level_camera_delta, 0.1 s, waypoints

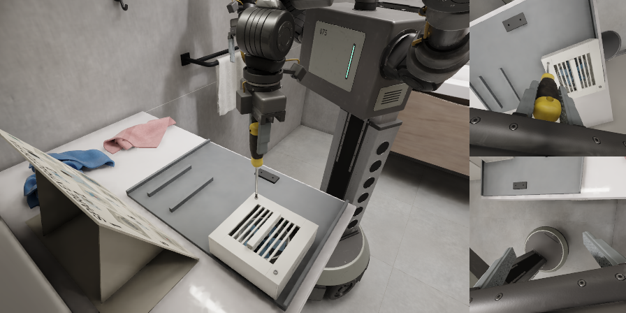R 48 254 919, 4 90 -43, -91 20 35, 110. L 49 300 462, 0 100 0, 32 0 -95, 31. Base. Camera 527, 0 59 81, 100 0 0

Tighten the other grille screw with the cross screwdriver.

R500499499 L500504502500558499490 B500500500
